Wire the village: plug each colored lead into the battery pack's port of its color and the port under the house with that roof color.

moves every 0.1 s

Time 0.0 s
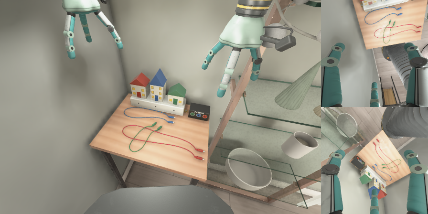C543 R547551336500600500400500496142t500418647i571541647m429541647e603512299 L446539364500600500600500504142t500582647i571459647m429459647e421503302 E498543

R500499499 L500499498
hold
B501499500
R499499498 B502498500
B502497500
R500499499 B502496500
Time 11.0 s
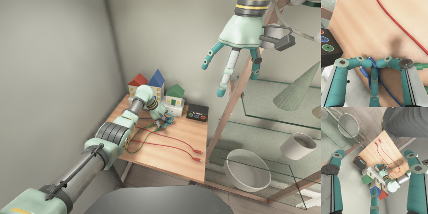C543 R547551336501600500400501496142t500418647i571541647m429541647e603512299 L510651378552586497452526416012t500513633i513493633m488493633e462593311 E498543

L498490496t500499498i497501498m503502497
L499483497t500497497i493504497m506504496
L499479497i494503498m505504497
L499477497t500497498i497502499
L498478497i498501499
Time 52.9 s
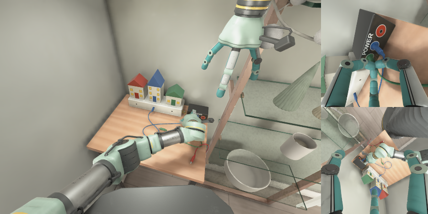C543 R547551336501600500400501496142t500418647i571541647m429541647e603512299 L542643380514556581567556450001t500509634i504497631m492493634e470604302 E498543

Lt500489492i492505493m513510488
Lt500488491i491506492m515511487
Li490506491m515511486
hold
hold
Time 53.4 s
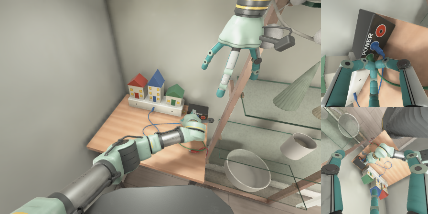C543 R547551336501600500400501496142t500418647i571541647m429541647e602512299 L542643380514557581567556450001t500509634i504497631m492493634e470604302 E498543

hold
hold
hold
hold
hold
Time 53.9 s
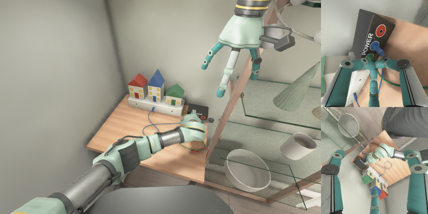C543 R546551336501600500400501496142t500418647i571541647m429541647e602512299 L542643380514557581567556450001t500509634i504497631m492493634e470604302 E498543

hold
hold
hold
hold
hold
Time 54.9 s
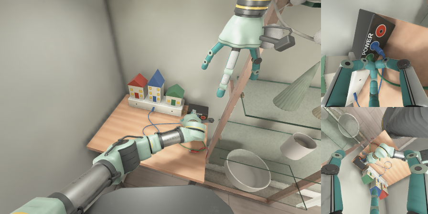C543 R547551336501600500400501496142t500418647i571541647m429541647e603512299 L542643380514557581567556450001t500509634i504497631m492493634e470604302 E498543

hold
hold
hold
hold
hold
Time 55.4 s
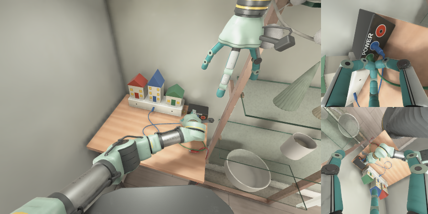C543 R546551336501600500400501496142t500418647i571541647m429541647e603512299 L542643380514557581567556450001t500509634i504497631m492493634e470604302 E498543

hold
hold
hold
hold
hold
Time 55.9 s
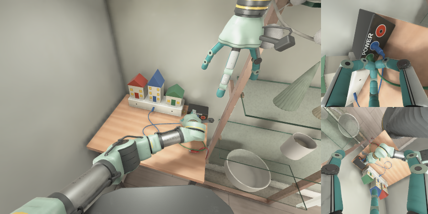C543 R547551336501600500400501496142t500418647i571541647m429541647e603512299 L542643380514557581567556450001t500509634i504497631m492493634e470604302 E498543

hold
hold
hold
hold
hold
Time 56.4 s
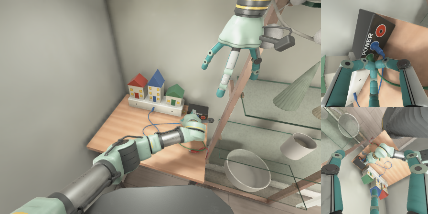C543 R547551336501600500400501496142t500418647i571541647m429541647e602512299 L542643380514557581567556450001t500509634i504497631m492493634e470604302 E498543

hold
Rt500501500i499500500m501500500
Rt500505500i496498500m504498500 Lt500490492i492505493m513510488
Lt500497495i499501497m506506493
Rt500504500i496498500m504498500 Lt500504498i506497501m498501497
Rt500503500i497498500m503498500 Lt500506499i509495502m495499498
Rt500503500i497498500m503498500 Lt500506500m494499499
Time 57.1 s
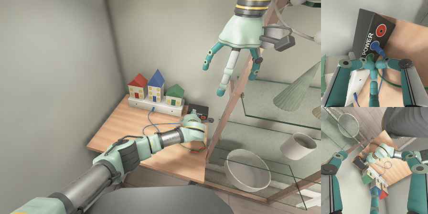C543 R547551336501600500400501496135t500424647i565538647m435538647e603512299 L541643380514556581567556450006t500512632i508495631m491493632e470604302 E498543

Rt500503500i497498500m503498500 Lt500505501m494499500
Rt500503500i497498500m503498500 Lt500504501
Rt500503500i497498500m503498500 Lm496500500
Rt500503500i497498500m503498500 Lm497501501
Rt500503500i497498500m503498500 Lm498501501
Rt500503500i497498500m503498500 Lt500501501m499501501
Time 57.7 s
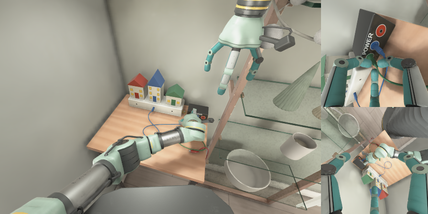C543 R547551336501600500400501496121t500431647i559534647m441534647e603512299 L542643380514556581567556450016t500516632i513492633m485492632e470604302 E498543

Rt500503500i497498500m503498500 Lm500501501
Rt500503500i497498500m503498500
Rt500503500i497498500m503498500 Lm500501501
Rt500503500i497498500m503498500 Lt500500501m501500500
Rt500503500i497498500m503498500
Rt500503500i497498500m503498500 Lm501500500
Rt500503500i497498500m503498500 Lt500501501
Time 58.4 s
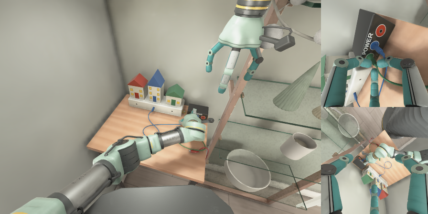C543 R547551336501600500400501496107t500438647i553530647m447530647e603512299 L542643380514556581567556450015t500515633i513492633m486492633e470604302 E498543

Rt500503500i497498500m503498500 Lm501501500
Rt500503500i496498500m504498500
Rt500503500 Lm501501500
Rt500503500i496498500m504498500
Rt500503500i496498500m504498500
Rt500503500i496498500m504498500
Rt500503500i496498500m504498500
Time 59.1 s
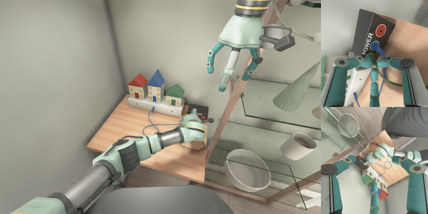C543 R547551336501600500400501496093t500443647i546527647m454527647e603512299 L542643380514556581567556450015t500515633i513492633m487493633e470604302 E498543

Rt500504500i496498500m504498500
Ri496498500m504498500 Lm501500500
Rt500503500i496498500m504498500
Rt500503500i496498500m504498500
Rt500504500i496497500m504497500
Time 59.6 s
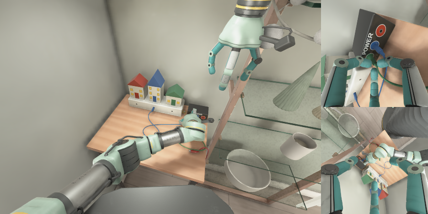C543 R547551336501600500400501496082t500448647i541524647m459524647e603512299 L542643380514556581567556450014t500515633i513492633m487492633e470604302 E498543

Rt500504500i496497500m504497500
Rt500505500i496497500m504497500 Lm500501499
Rt500505500i495498500m505498500
Rt500505500i495498500m505498500 Lt500500501
Rt500505500i495497500m505498500
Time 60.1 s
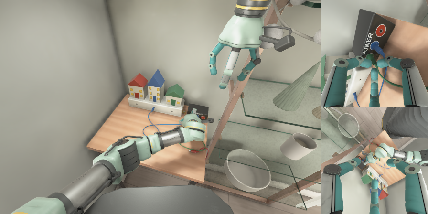C543 R547551336501600500400501496067t500455647i535520647m465520647e603512299 L542643380514556581567556450014t500515633i513492633m487493632e470604302 E498543

Rt500505500i495497500m505497500
Rt500505500i495497500m505497500
Rt500506500i495497500m505497500 Lt500501500
Rt500506500i495497500m505497500
Rt500506500i495497500m505497500
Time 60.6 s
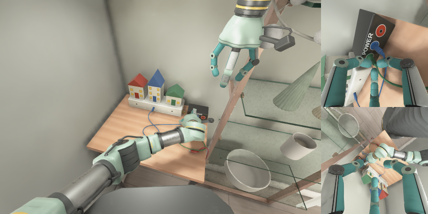C543 R547551336501600500400501496051t500464647i528516647m472516647e603512299 L542643380514556581567556450014t500515633i513492633m487493632e470604302 E498543

Rt500506500i495497500m505497500 Lt500502500
Rt500506500i495497500m505497500
Rt500506500i495497500m505497500
Rt500506500i495497500m505497500 Lt500501501
Rt500506500i495497500m505497500
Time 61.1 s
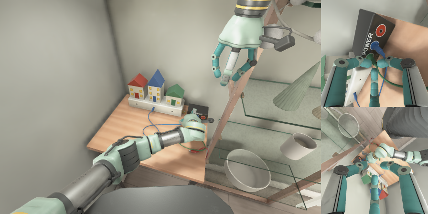C543 R547551336501600500400501496034t500473647i521512647m479512647e603512299 L542643380514556581567556450014t500515632i513492633m487493632e470604302 E498543

Rt500506500i495497500m505497500
Rt500506500i495497500m505497500 Lm500501500
Rt500506500i495497500m505497500
Rt500506500i495497500m505497500
Rt500506499i494497499m505497499 Lt500502501m499500501
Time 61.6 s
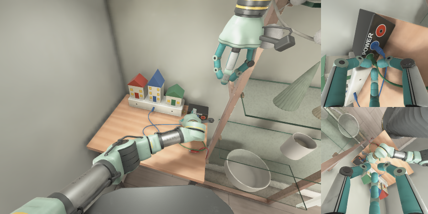C543 R547551336501600500400501496017t500482647i514508647m486508647e603512299 L542643380514556581567556450014t500515633i513492633m487493632e470604302 E498543

Rt500506499i494497499m505497499 L499497497t500504501i502499500m497499501
Rt500505500i495497500m505497500 L498494495t500503501i501500500m498499500
Rt500504500i496497500m504497500 L497490490500501501500t500510500i506496500m491495500
Rt500504500i496497500m504497500 L495485484499502503500t500510500m493496499e491500503
Rt500505500i495497500m505497500 L494483477496507510500t500505500i505497500m495497500e489496506
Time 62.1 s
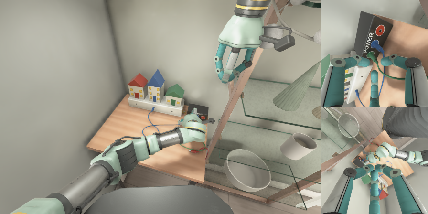C543 R547551336501600500400501496002t500489646i507504647m492504647e602512299 L541640376514557581565557449030t500525633i518489633m480489633e468605302 E498543

Rt500505500 L493485473492514520500t500499500m499499500e491490509
Rt500505500m504498499 L494490469488520527500e494486511
Rt500502499i496498498 L494493465485524530500
Rt500505498i492496496m508496496 L495496462484527530500
L496497460483529529500
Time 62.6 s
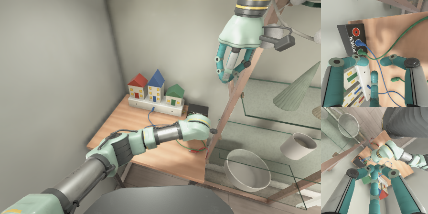C543 R547551336501600500400501496000t500492647i506503648m494503648e603512299 L538637362511576564519562424030t500523633i520488633m480488633e464601306 E498543

Rt500505498 L497498460482530527500
Ri493496496 L499499460481531524500e507482508
L500500461480532522500e508481508
L501502462480533520500
Rm507496496 L502503465481535518500
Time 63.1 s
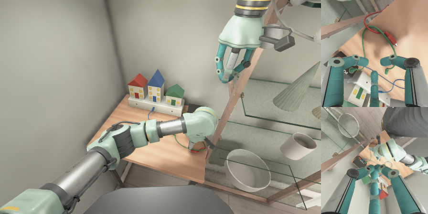C543 R547551336501600500400501496000t500492647i506503648m494503648e603512299 L538639344505593536461535415030t500523633i520488633m480488633e466594310 E498543

L502504468481536515500
Ri494496496 L501505472482537512500
Rt500504498 L501506476482538510500
Rm506496496 L501507482485535507500
L501508487487530505500
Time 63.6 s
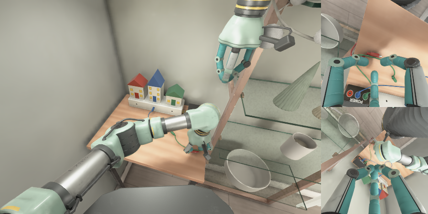C543 R547551336501600500400501496000t500492647i506503648m494503648e602512299 L539642333501600509417506444030t500523633i520488633m480488633e470591310 E498543

L500507492492520503500
L500504495
hold
L499499498499501500500
hold
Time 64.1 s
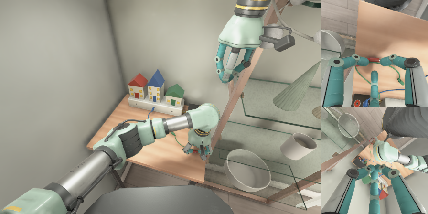C543 R547551336501600500400501496000t500492647i506503648m494503648e602512299 L539644332500600503410502455030t500523633i520488633m480488633e472591309 E498543

L499498499500500500500
hold
Ri495496496 L499503498501501500500
L499510496500503500500
L498516495500504500500
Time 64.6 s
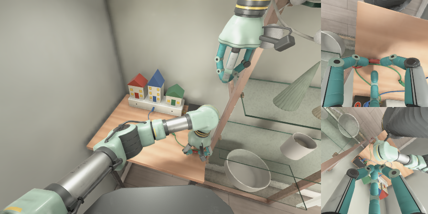C543 R546551336501600500400501496000t500492647i507503647m494503647e602512299 L539646331500600503410502457030t500523633i520488633m480488633e472592309 E498543

Rt500503498 L498517497500504500500e502515491
L498515498500503500500
L499511498
Rt500504498m505497497 L499506498
hold
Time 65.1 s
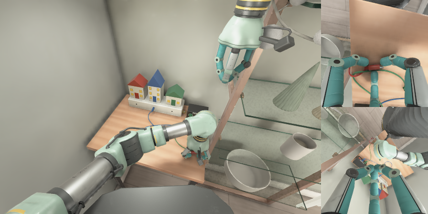C543 R547551336501600500400501496000t500491647i507503647m494503647e603512300 L539652330500600503408501460030t500523633i520488633m480488633e472597306 E498543

hold
Lt500498500i499501500
Lt500494500i496503500m504503500
hold
Ri495497497 Lt500495500i495502500m504503500
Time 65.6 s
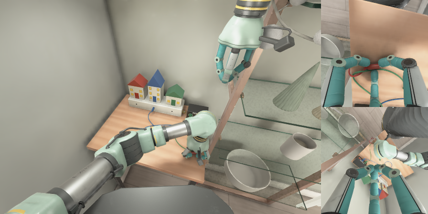C543 R547551336501600500400501496000t500492647i507503647m494503647e603512300 L539652330500600503408501460022t500518633i517491633m483490633e472597306 E498543

Lt500496500i495502500m505502500
Lt500496500i495502500m505502500
Lt500502500i496503500m505503500
Li500501500m505504499
Li500500499m506504498
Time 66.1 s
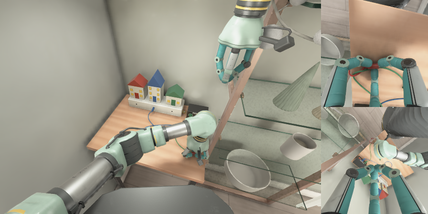C543 R546551336501600500400501496000t500492647i507503647m494503647e603512300 L539652330500600503408501460017t500518633i514494633m486492634e472597306 E498543

Lt500501499m507504498
Lm504502498
Lt500496498i494501497m505503495
Lt500494497i491503495m509505493
hold
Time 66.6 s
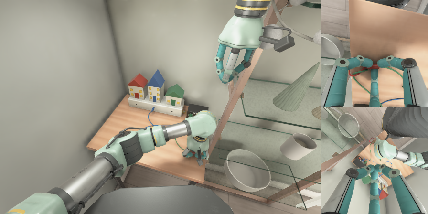C543 R547551336501600500400501496000t500492647i507503647m494503647e603512300 L539652330500600503408501460014t500516632i513495632m488493634e472597306 E498543

Lm508505494
Lm508505494
hold
hold
hold
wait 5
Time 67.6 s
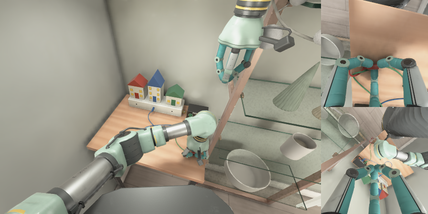C543 R547551336501600500400501496000t500492647i507503647m494503647e603512300 L539652330500600503408501460013t500516631i513495632m488493634e472597306 E498543

hold
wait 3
L494497500500502500500
L486495500500503500500
L472493502500505500500
L460493503500506500500
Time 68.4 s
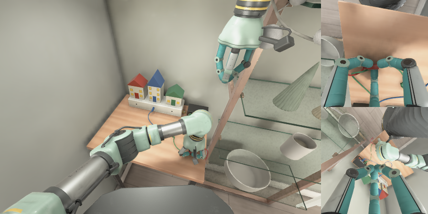C543 R546551336501600500400501496000t500492647i507503647m494503647e602512300 L533651331500600503407501464013t500515631i513495632m488493633e468598307 E498543

L451495504500507500500
L448496504500506500500
L447498504500506500500
L449499504500505500500e453506500
Rm504497497 L455500503e459506497
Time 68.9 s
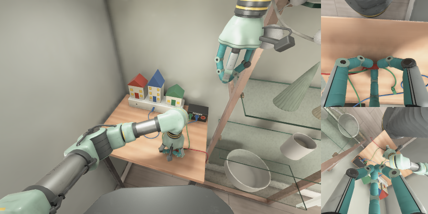C543 R547551336501600500400501496000t500492647i507503647m494503647e603512299 L512650333501600504404502473013t500515631i513495632m488493633e447599310 E498543

L464500502e468505496
L477498501500501500500
hold
hold
hold
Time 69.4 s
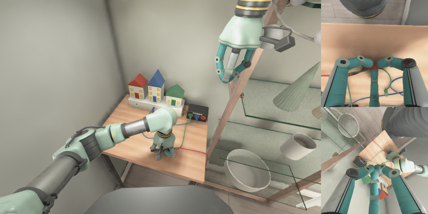C543 R547551336501600500400501496000t500492647i506503647m493503647e603512299 L504650334501600503403502474013t500515631i513495632m488493633e438600309 E498543

L500499499
Rt500503498
hold
Rm505497497
hold
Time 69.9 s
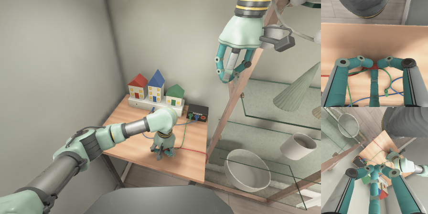C543 R547551336501600500400501496000t500491646i506503647m493503647e603512299 L504650334501600503403502474013t500516631i513495632m488493633e438600309 E498543

Rm505497497
hold
hold
hold
hold
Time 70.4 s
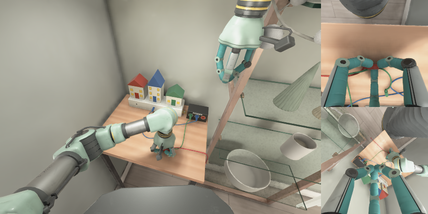C543 R547551336501600500400501496000t500491646i506503647m493503647e603512299 L504650334501600503403502474013t500516631i513495632m488493633e438600309 E498543

hold
hold
hold
hold
Ri496497497
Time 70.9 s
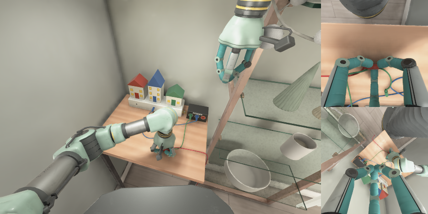C543 R547551336501600500400501496000t500491646i506503647m493503647e603512299 L504650334501600503403502474013t500516631i513495632m488493633e438600309 E498543

hold
hold
hold
hold
hold
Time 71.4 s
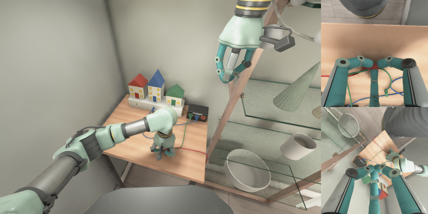C543 R547551336501600500400501496000t500491646i507503647m494503647e603512299 L504650334501600503403502474013t500516631i513495632m488493633e438600309 E498543

hold
hold
hold
hold
hold
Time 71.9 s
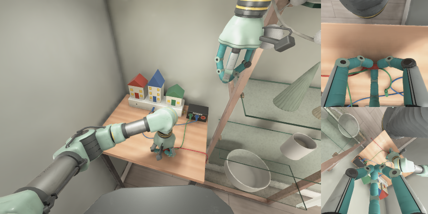C543 R547551336501600500400501496000t500491646i507503647m494503647e603512299 L504650334501600503403502474013t500516631i513495632m488493633e438600309 E498543

Rt500504498
hold
hold
hold
hold
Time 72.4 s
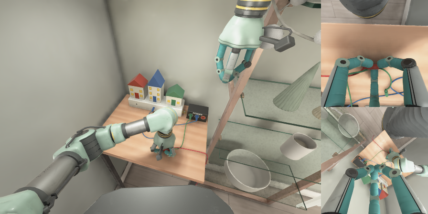C543 R547551336501600500400501496000t500492646i507503647m494503647e603512299 L504650334501600503403502474013t500516631i513495632m488493633e438600309 E498543

hold
hold
hold
hold
hold
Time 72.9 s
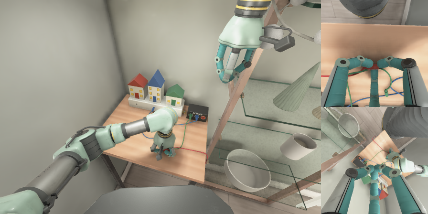C543 R547551336501600500400501496000t500492646i507503647m494503647e603512299 L504650334501600503403502474013t500516631i513495632m488493633e438600309 E498543

hold
hold
hold
hold
hold
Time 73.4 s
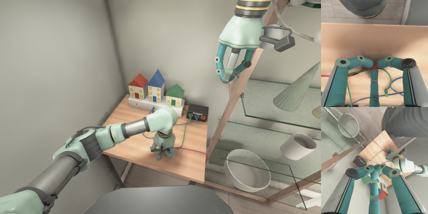C543 R547551336501600500400501496000t500492646i507503647m494503647e603512299 L504650334501600503403502474013t500516631i513495632m488493633e438600309 E498543

hold
hold
hold
hold
hold
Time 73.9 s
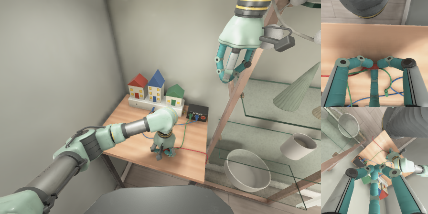C543 R547551336501600500400501496000t500492646i507503647m494503647e603512299 L504650334501600503403502474013t500516631i513495632m488493633e438600309 E498543

hold
hold
hold
hold
hold
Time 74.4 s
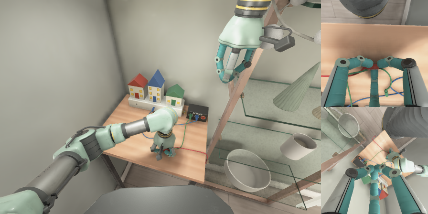C543 R547551336501600500400501496000t500492646i507503647m494503647e603512299 L504650334501600503403502474013t500516631i513495632m488493633e438600309 E498543

Ri495497497
hold
hold
hold
hold
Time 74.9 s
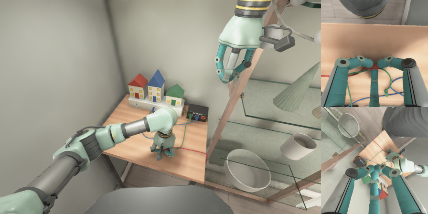C543 R547551336501600500400501496000t500492646i507503647m494503647e603512299 L504650334501600503403502474013t500516631i513495632m488493633e438600309 E498543

hold
hold
hold
hold
hold
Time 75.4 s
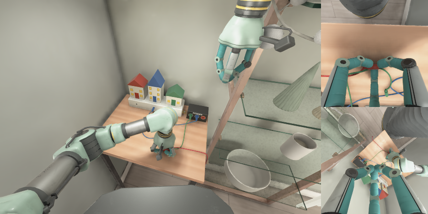C543 R547551336501600500400501496000t500492646i507503647m494503647e603512299 L504650334501600503403502474013t500516631i513495632m488493633e438600309 E498543

hold
hold
hold
hold
hold
